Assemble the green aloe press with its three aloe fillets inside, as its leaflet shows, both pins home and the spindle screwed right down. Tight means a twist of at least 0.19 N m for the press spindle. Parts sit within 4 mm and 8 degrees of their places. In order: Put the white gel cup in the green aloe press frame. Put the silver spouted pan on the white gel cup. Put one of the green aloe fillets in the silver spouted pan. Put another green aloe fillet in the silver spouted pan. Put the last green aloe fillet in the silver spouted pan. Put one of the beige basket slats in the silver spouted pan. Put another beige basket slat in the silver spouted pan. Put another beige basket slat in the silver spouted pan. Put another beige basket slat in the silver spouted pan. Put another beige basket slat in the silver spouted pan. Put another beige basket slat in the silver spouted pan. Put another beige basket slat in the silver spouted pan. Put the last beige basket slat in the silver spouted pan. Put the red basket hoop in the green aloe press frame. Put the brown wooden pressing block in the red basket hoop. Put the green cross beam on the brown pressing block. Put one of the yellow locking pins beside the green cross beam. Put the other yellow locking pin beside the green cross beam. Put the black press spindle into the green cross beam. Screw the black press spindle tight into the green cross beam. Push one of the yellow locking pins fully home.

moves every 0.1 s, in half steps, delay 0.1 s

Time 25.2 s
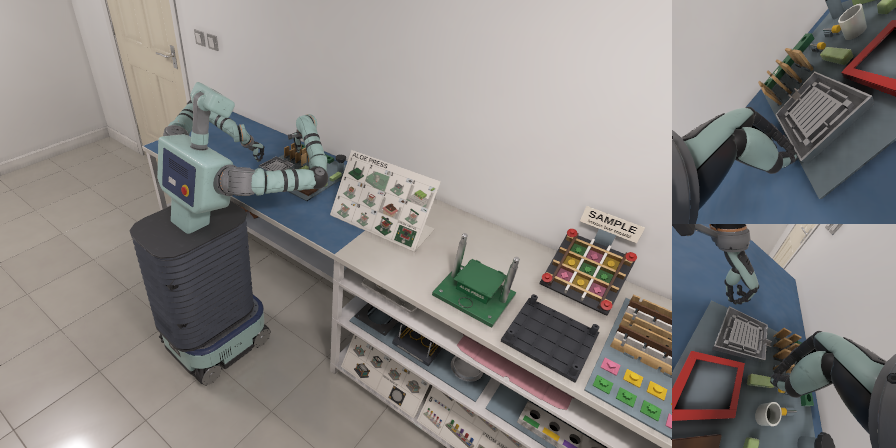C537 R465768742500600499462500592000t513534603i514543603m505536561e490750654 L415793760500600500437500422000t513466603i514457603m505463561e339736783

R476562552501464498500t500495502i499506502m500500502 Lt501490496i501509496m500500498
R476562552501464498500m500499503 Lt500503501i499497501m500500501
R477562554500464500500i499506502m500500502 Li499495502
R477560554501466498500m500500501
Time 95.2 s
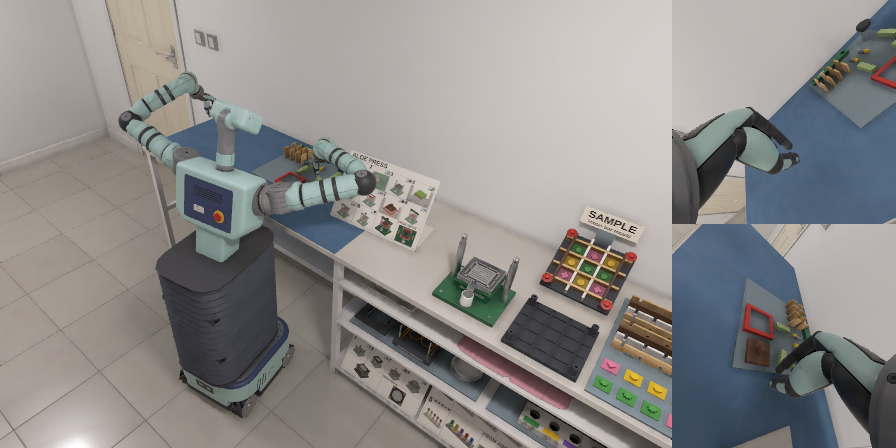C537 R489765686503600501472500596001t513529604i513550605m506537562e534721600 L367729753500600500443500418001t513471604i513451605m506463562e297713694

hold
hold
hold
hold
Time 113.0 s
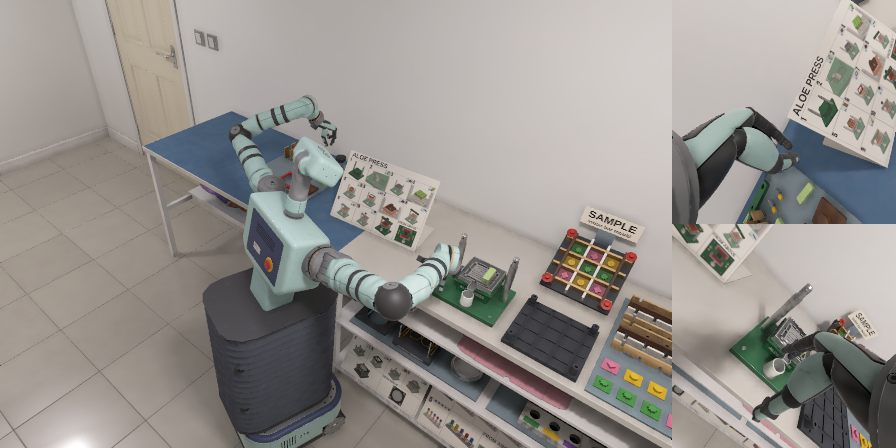C537 R602766523500600500565500576079t512494604i520585606m506586605e543710448 L502730689500600500410500456001t513471604i513451605m506463562e413713670

B499508508
B499516517
B498524526
R492492507 B497532534
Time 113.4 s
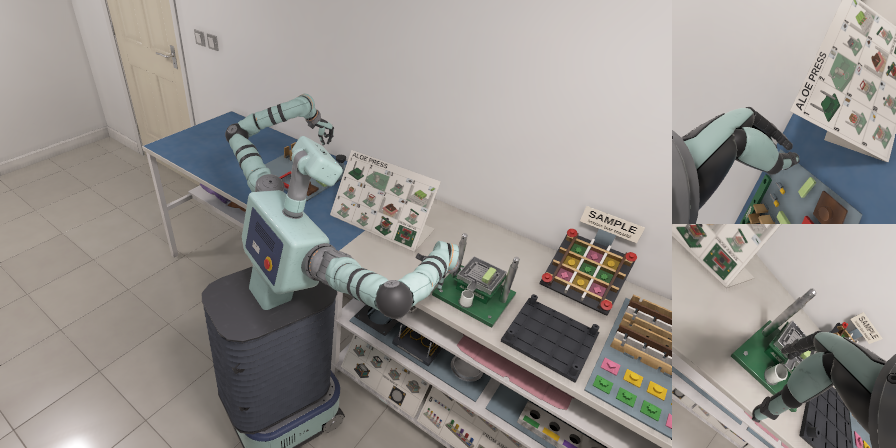C537 R601766529500600500563500578079t512493604i520585606m506586605e543710453 L497729692500600501411500453001t513471604i513451605m506463562e408713672

B496540542
R495494502500500500500 B494547549
R496496500 B493553555
B493558561
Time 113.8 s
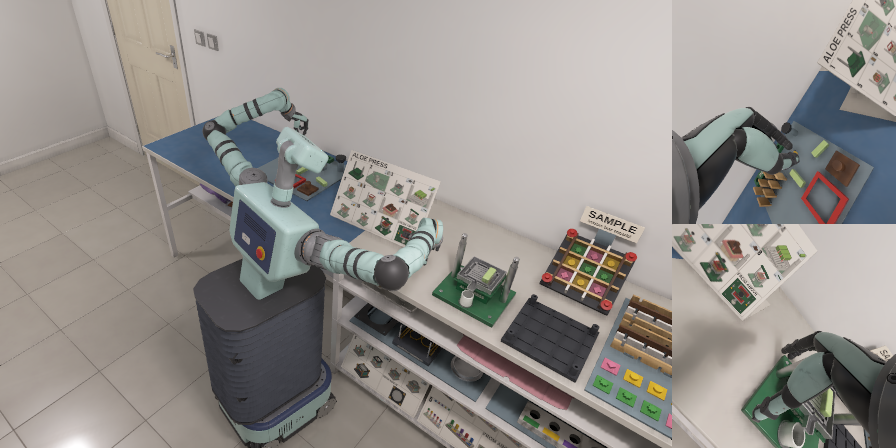C537 R591766561500600500552500585079t512493604i520585606m506586605e543710478 L467730710500600500418500443001t513471604i513451605m506463562e381713678

B492562566
B491566569
B491568572
B491569573
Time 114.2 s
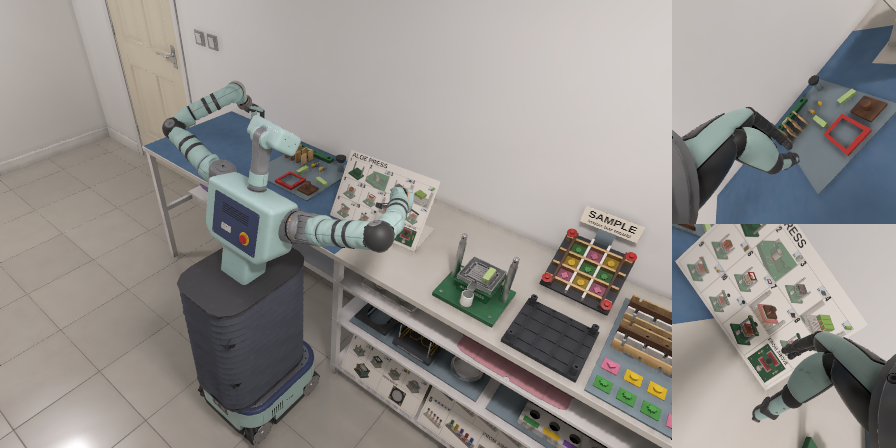C537 R567766608500600500534500594079t512493604i520585606m506586605e537710516 L416730729500600500431500428001t513471604i513451605m506463562e339713681

B491569573
B491568571
B491566569
B491562566
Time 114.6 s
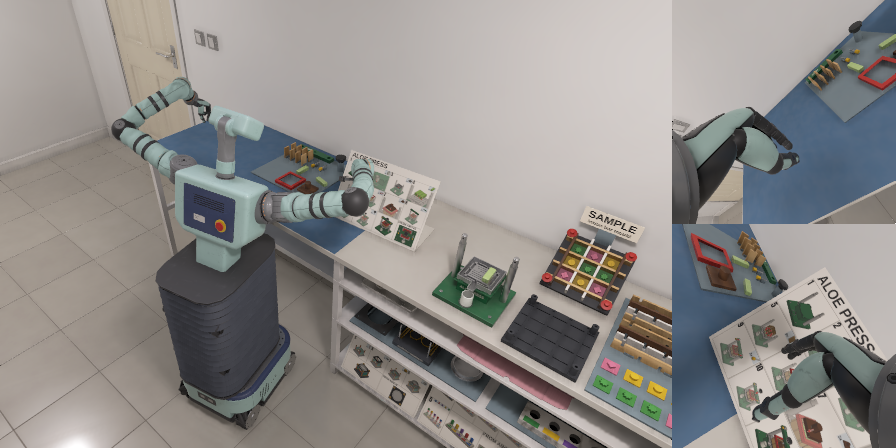C537 R529766654500600500513500599079t512493604i520585606m506586605e521710558 L356730739500600500449500414001t513471604i513451605m506463562e291713674

B492558562
B494553556
B495548550
B495541543
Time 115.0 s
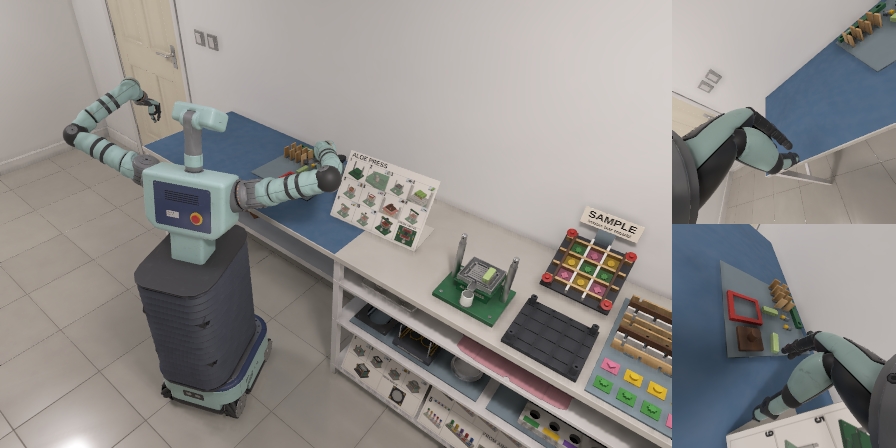C537 R490765685500600500494500600079t512493604i520585606m506586605e500710589 L303730735500600500466500406001t513471604i513451605m506463562e253713660

B496533535
B498525526
B499517518
B499509509
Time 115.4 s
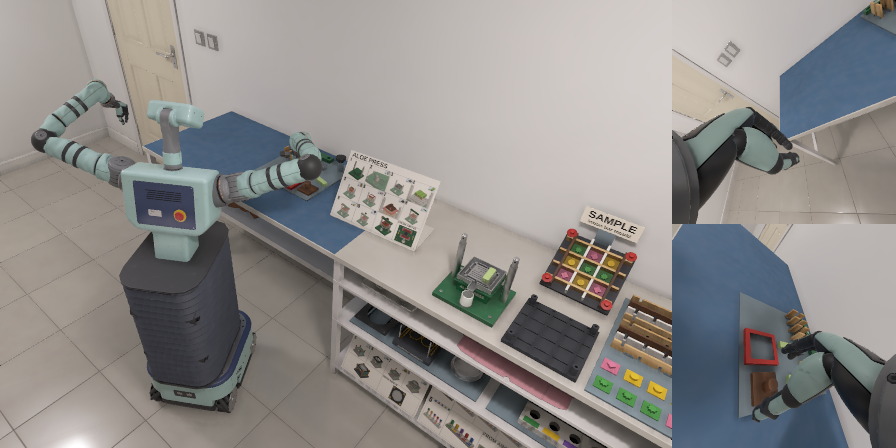C537 R464765700500600500483500598079t512493604i520585606m506586605e486710606 L273730729500600500476500403001t513471604i513451605m506463562e232713649

hold
hold
hold
hold
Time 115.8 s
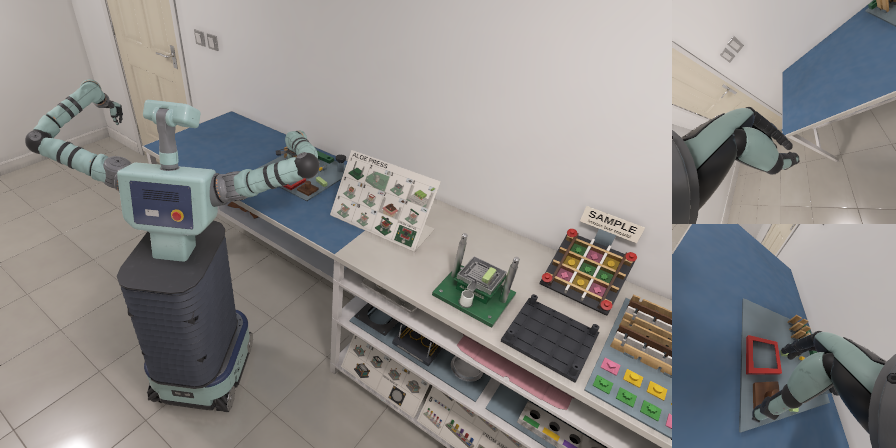C537 R461766702500600500481500598079t512493604i520585606m506586605e483710608 L270730728500600500478500402001t513471604i513451605m506463562e229713647

hold
R508506508500496500500t501498500i500502499m500502500
R522518521500490500500
R541532536500484500500t500498500
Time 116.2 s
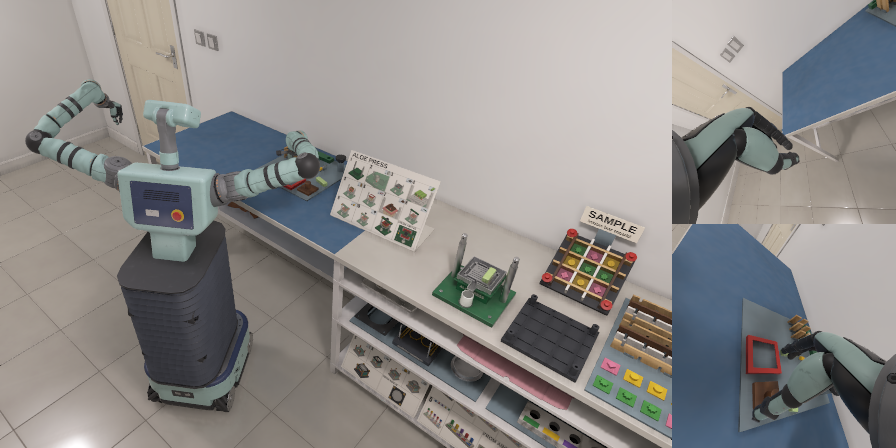C537 R462766702500600500480500598080t512493604i520585606m506586605e484710609 L269730728500600500478500402001t513471604i513451605m506463562e229713647

R555544547500480500500
R559550554502478499500i500504499
R561550555502476499500
R561550553501476498500
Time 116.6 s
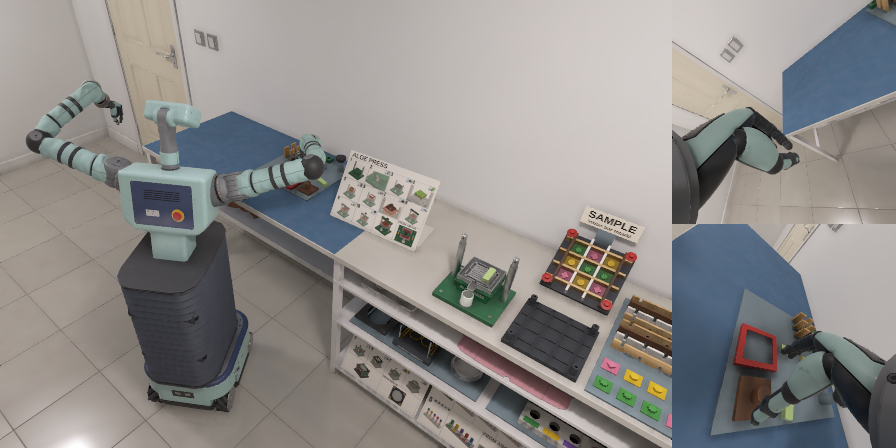C537 R473776712499600500466500594081t513491604i520584606m506588605e488718619 L270730728500600500478500402001t513471604i513451605m506463562e229713647

R559550554501476498500
R560550556501478498500
R558548552501478498500
R544536539501482498500
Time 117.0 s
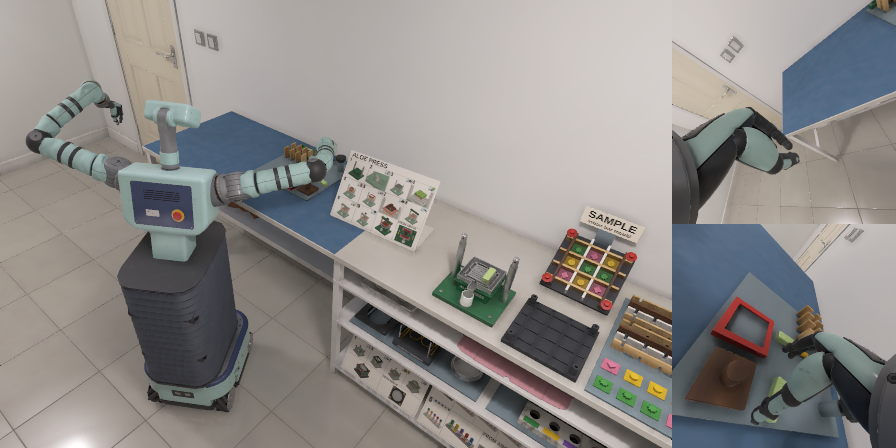C537 R487787724499600500449500586081t512491604i520587605m506588605e489731635 L270730728500600500478500402001t513471604i513451605m506463562e229713647

R528522525501490498500
R513508511501496498500
R502500501
hold
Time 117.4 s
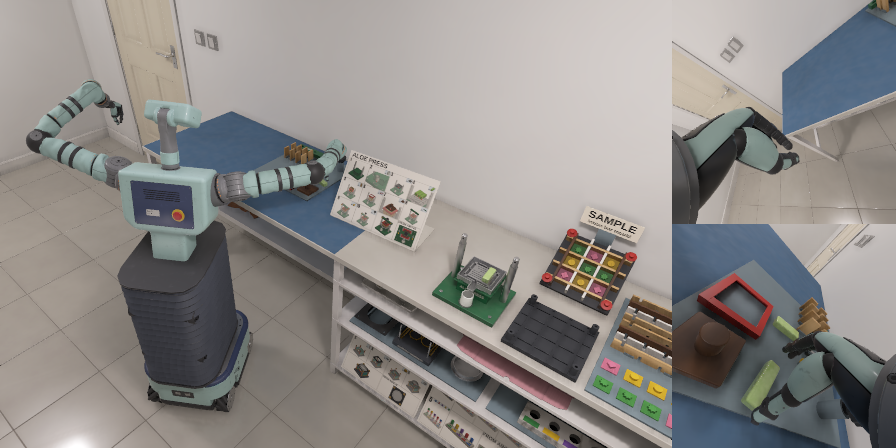C537 R494793731500600500441500581081t512491604i520587605m506588605e487739645 L270730728500600500478500402001t513471604i513451605m506463562e229713647

R499496498500500500500
hold
hold
hold
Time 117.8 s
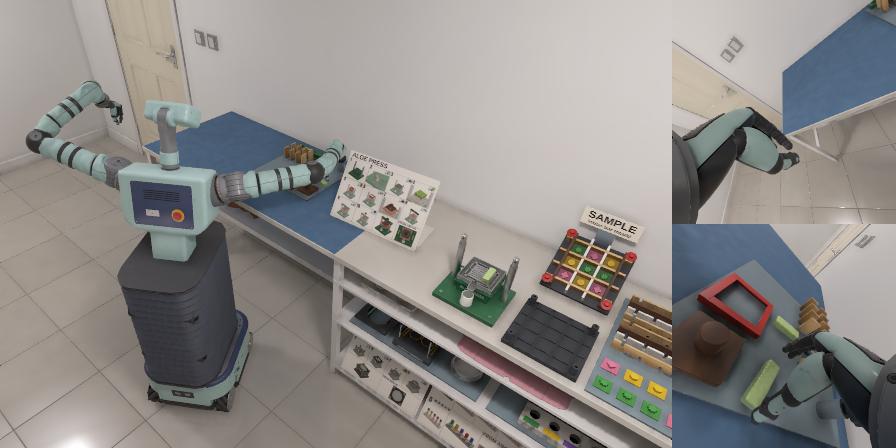C537 R494793731500600500441500581081t512491604i520587605m506588605e487739645 L270730728500600500478500402001t513471604i513451605m506463562e229713647

hold
R497496497
hold
hold
hold
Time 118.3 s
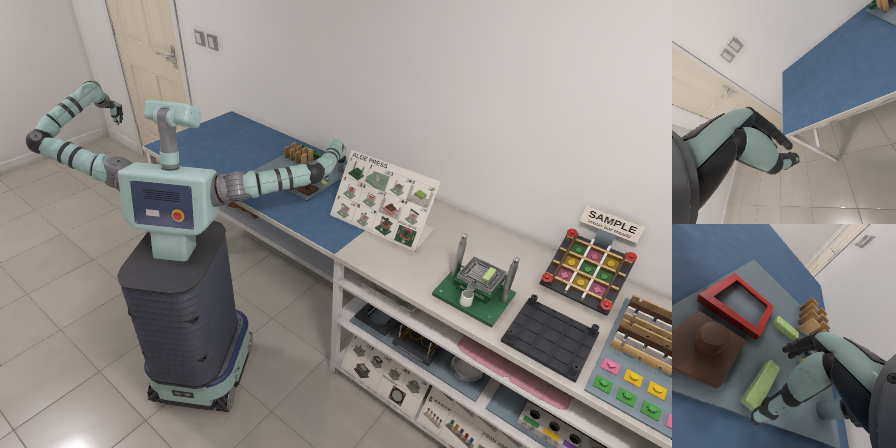C537 R494793731500600500441500581081t512491604i520587605m506588605e487739645 L270730728500600500478500402001t513471604i513451605m506463562e229713647

R499510498
R499522498
R499526498
R499524498
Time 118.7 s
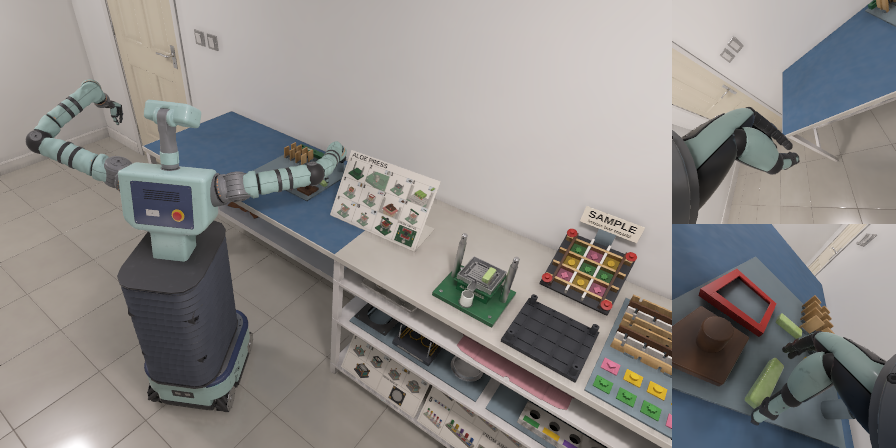C537 R494797731500600500441500581081t512491604i520587605m506588605e487741645 L270730728500600500478500402001t513471604i513451605m506463562e229713647

R499520498
R499514498
hold
hold
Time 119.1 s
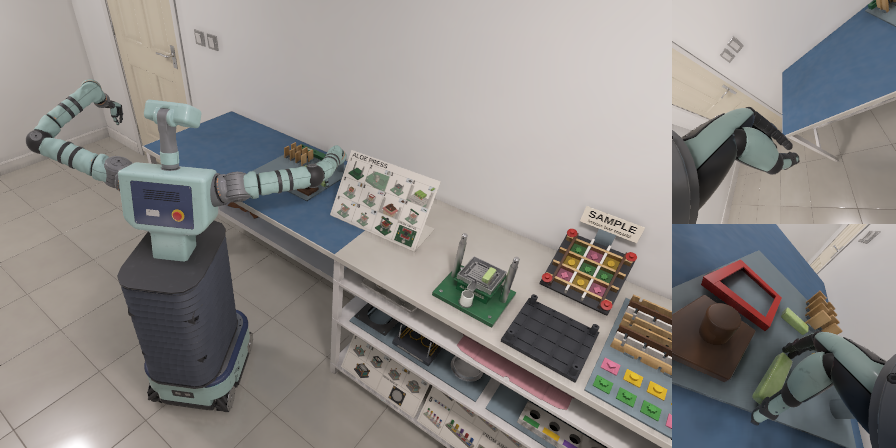C537 R494801731500600500441500581081t512491604i520587605m506588605e487743646 L270730728500600500478500402001t513471604i513451605m506463562e229713647

hold
Rt500508501i500495501m500495500
Ri500490501m500490500
Ri500496500m500495500
Rt500504500i500498499m500495500
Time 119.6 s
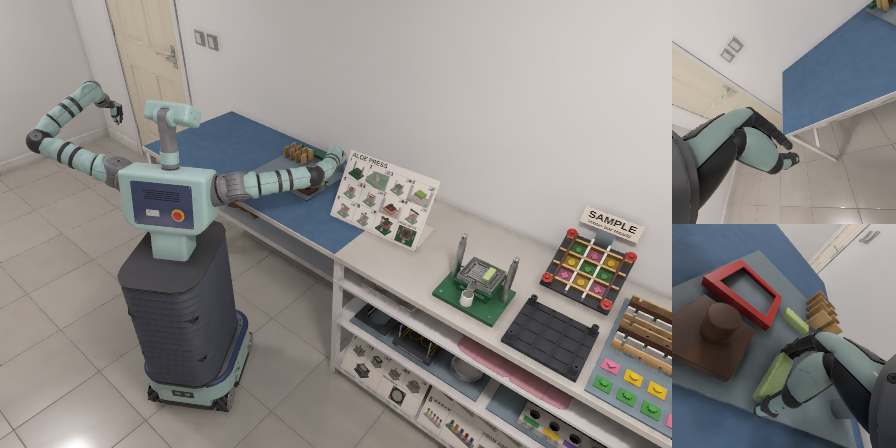C537 R494801731500600500441500581071t513497605i520581606m506581605e487743646 L270730728500600500478500402001t513471604i513451605m506463562e229713647

Rt500504501i500501500m500499500
Rt500512501i500495501m500494500
Rt501521501i499491502m500490500
Rt501522500i499490501m500489499
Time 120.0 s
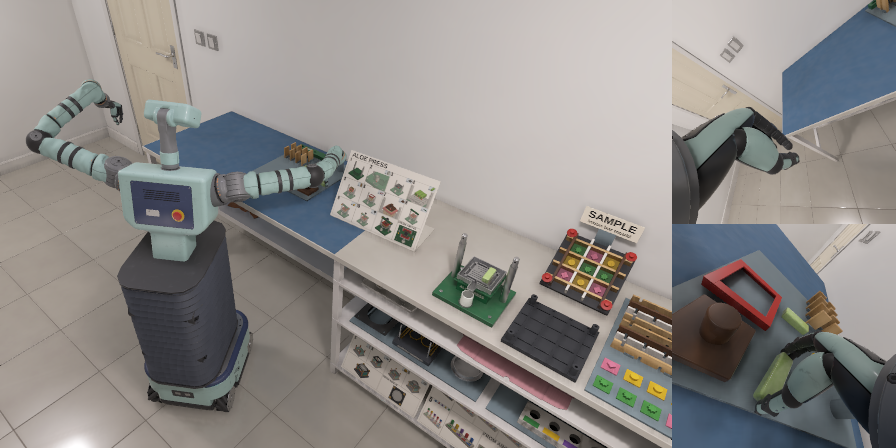C537 R494801731500600500441500581068t513500605i520581606m506581605e487743646 L270730728500600500478500402001t513471604i513451605m506463562e229713647

Rt501522500i499489501m500488499
hold
R499492498i500490501
R499484498
R499472498
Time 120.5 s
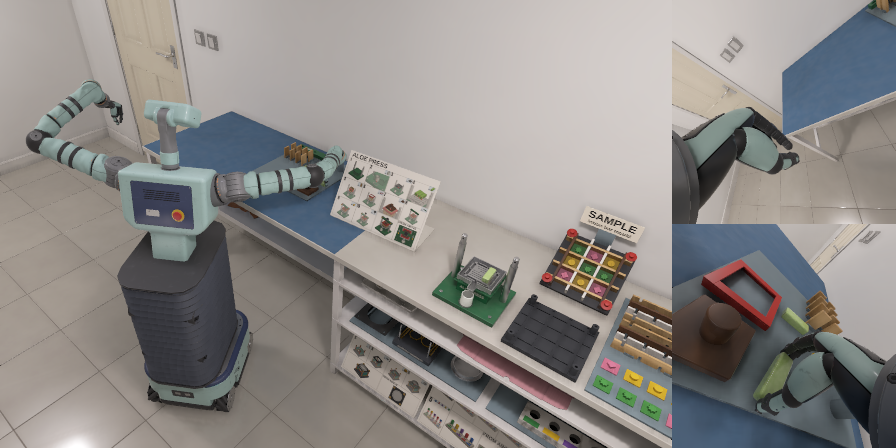C537 R494801731500600500441500581067t513501605i520580606m506580605e487743646 L270730728500600500478500402001t513471604i513451605m506463562e229713647

R499462498
R499460498
R499468496
R498480499
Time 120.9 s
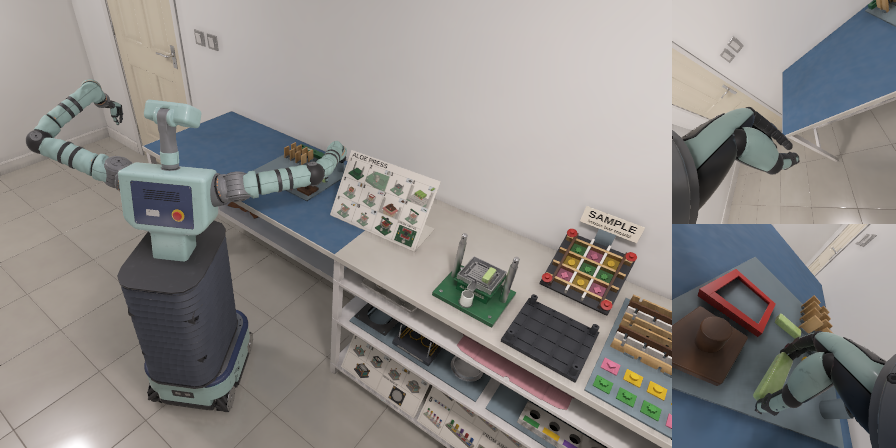C537 R494795731500600500441500581067t513501605i520580606m506580605e487740645 L270730728500600500478500402001t513471604i513451605m506463562e229713647

hold
R499496498
hold
hold
R502478493500504500500e499482496
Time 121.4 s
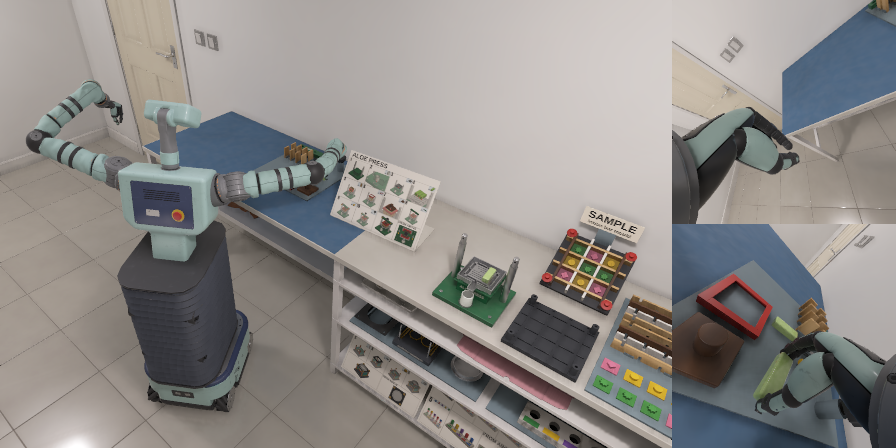C537 R494793731500600500441500581067t513501605i520580606m506580605e487739645 L270730728500600500478500402001t513471604i513451605m506463562e229713647

R506458486500510500500e504472486
R514432477500518500500e507462475
R520412474500524500500
R521400471500526500500
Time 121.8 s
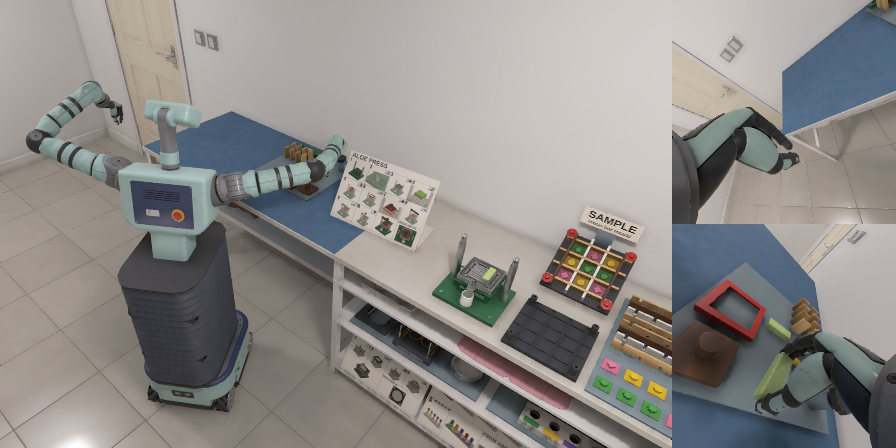C537 R496785728500600500448500585067t513501605i520580606m506580605e488733641 L270730728500600500478500402001t513471604i513451605m506463562e229713647

R520400469499526502500
R521400471501526502500
R521400471500526500500
R521400471498528501500
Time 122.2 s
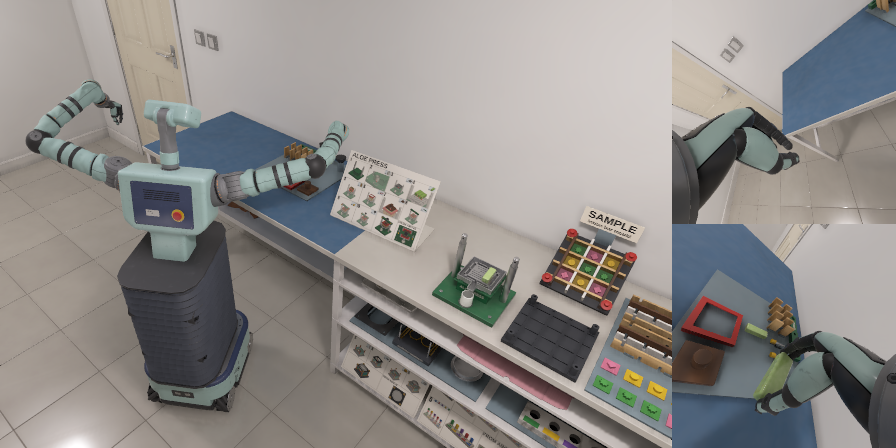C537 R501763722500600500466500594067t513501605i520580606m506580605e488724632 L270730728500600500478500402001t513471604i513451605m506463562e229713647

R521400471498528501500
R521400471500526500500
R519404472500524500500
R516426477500520500500
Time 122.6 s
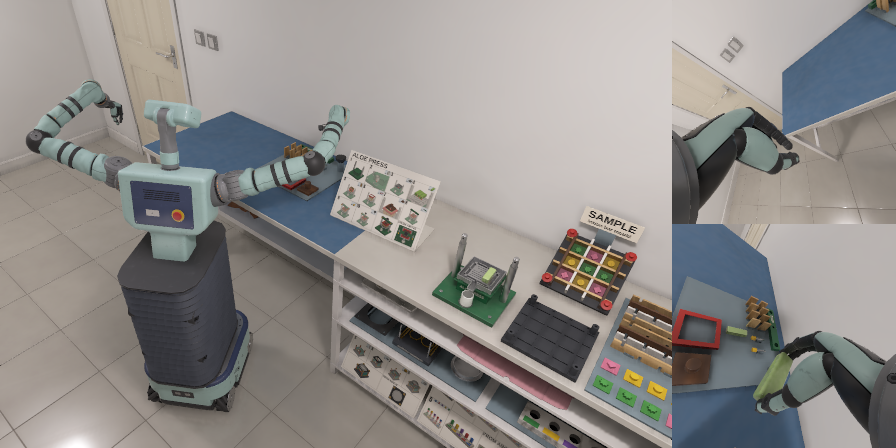C537 R505741716499600500486500599067t513501605i520580606m506580605e487718628 L270730728500600500478500402001t513471604i513451605m506463562e229713647

R510450485500514500500
R506474492
hold
R499496498
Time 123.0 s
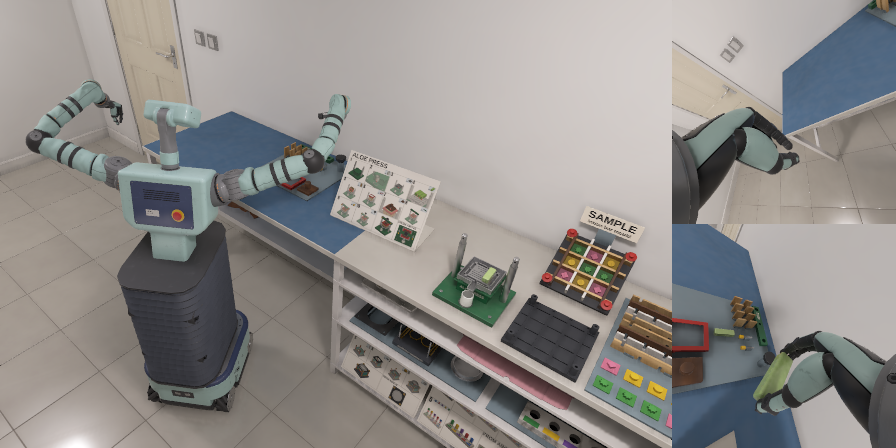C537 R508730713499600500497500600067t513501605i520580606m506580605e487717628 L270730728500600500478500402001t513471604i513451605m506463562e229713647

hold
hold
B500495495
B501486484
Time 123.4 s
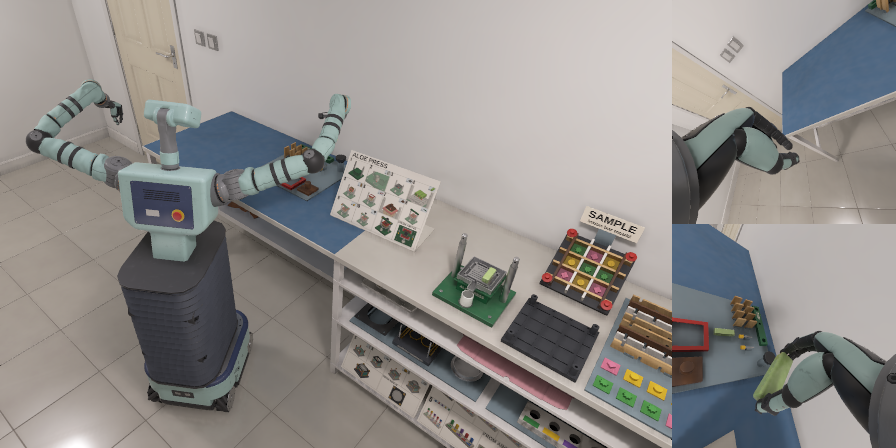C537 R508730713499600500497500600067t513501605i520580606m506580605e487717628 L270730728500600500478500402001t513471604i513451605m506463562e229713647

B502476473
B502466463
B501457453
B501449444
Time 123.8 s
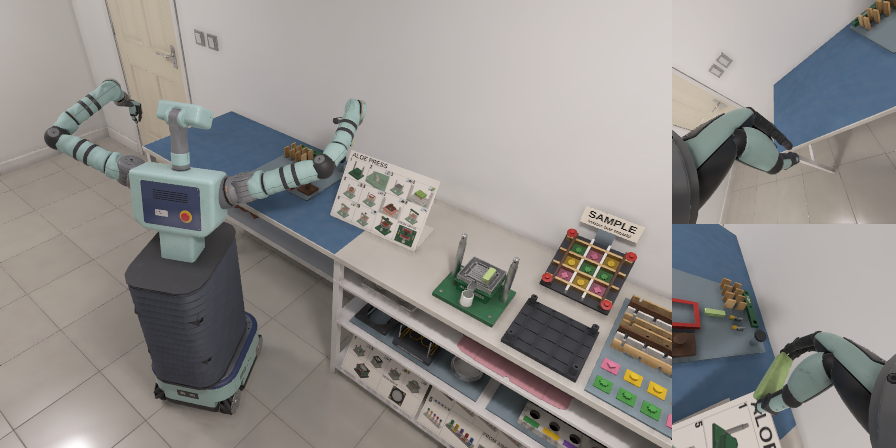C537 R529730697499600500506501600067t513501605i520580606m506580605e498717617 L294730735500600500469500405001t513471604i513451605m506463562e242713656

B501443437
B501439432
B501435428
B501433426
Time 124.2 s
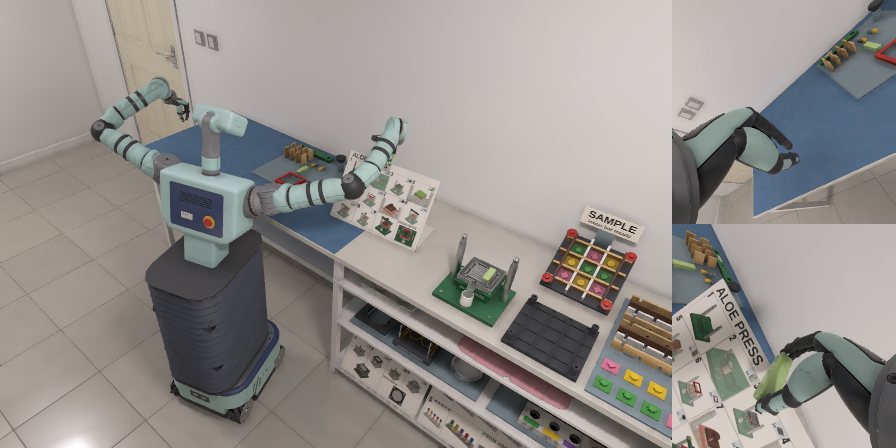C537 R570730656499600500526500597067t513501605i520580606m506580605e523717586 L346730740500600500451500413001t513471604i513451605m506463562e278713671

B501433425
B500435427
B500438431
B501442436
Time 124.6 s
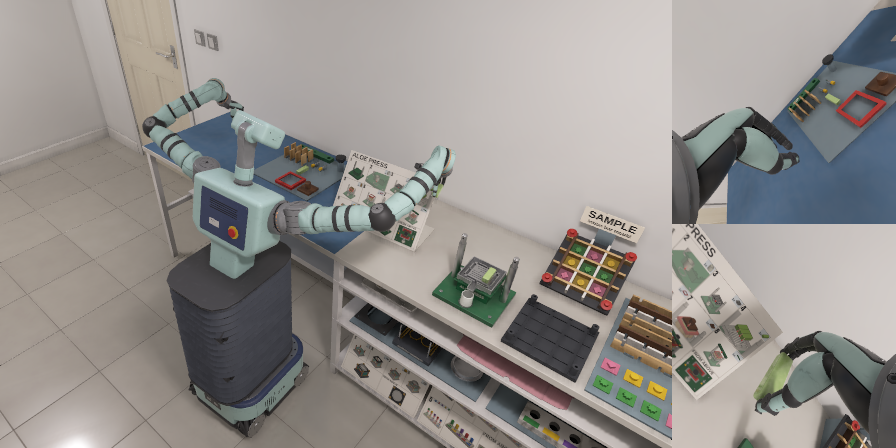C537 R606731601499600500547500588067t513501605i520580606m506580605e543717544 L407730733500600500433500426001t513471604i513451605m506463562e324713682

B502448443
B501456451
B501464460
B501474470
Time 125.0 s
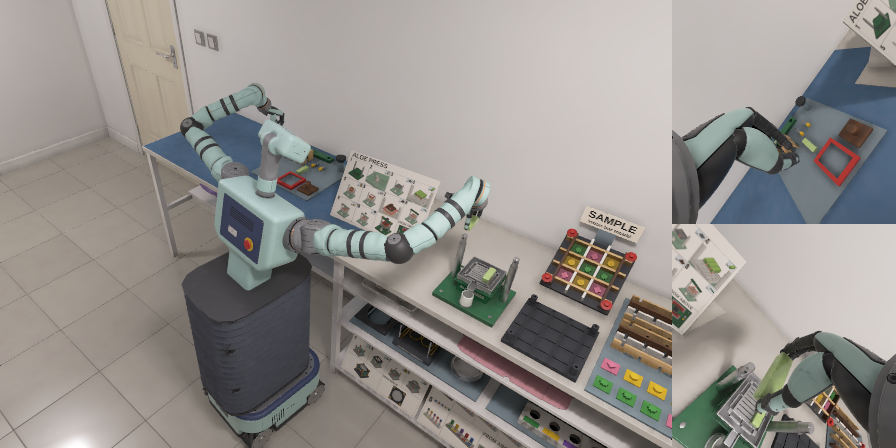C537 R624731556498600501561500579067t513501605i520580606m506580605e553717508 L449729719499600500421500438001t513471604i513451605m506463562e362713682

R491492503 B501484481
B501493492
hold
hold
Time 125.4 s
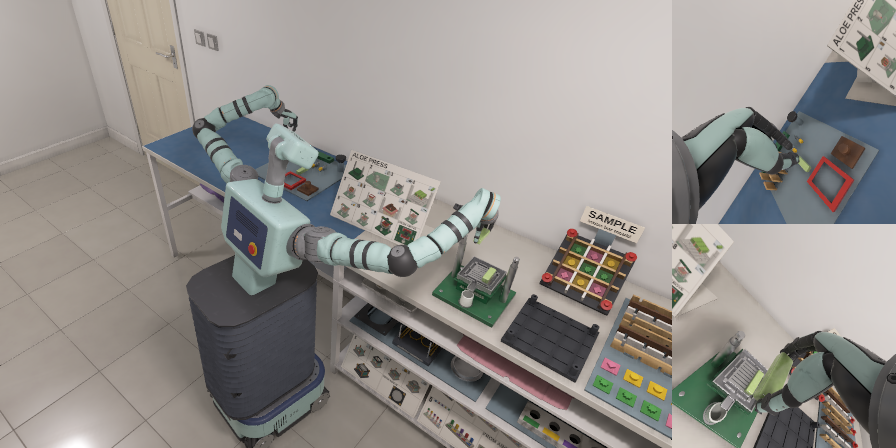C537 R627730543499600501565500576067t513501605i520580606m506580605e554716494 L460729714500600500418500442001t513471604i513451605m506463562e375713681

hold
hold
hold
hold
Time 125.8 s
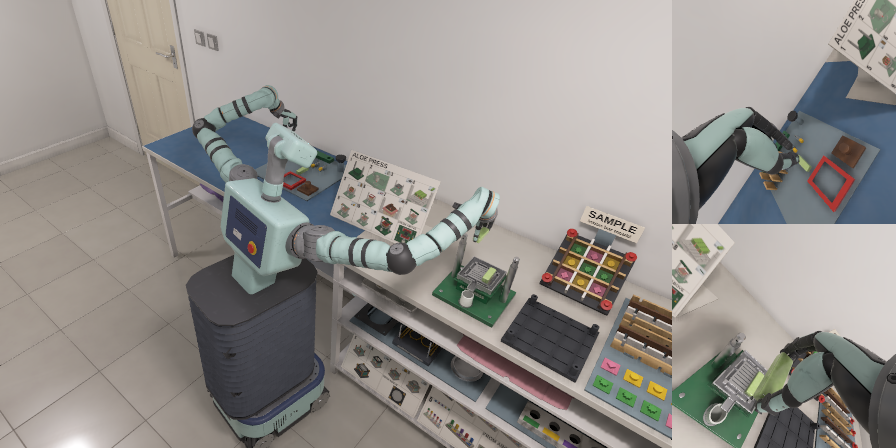C537 R627730543499600500565500576067t513501605i520580606m506580605e554717495 L460730714500600500418500442001t513471604i513451605m506463562e375713681

hold
hold
R504516505
R512540510
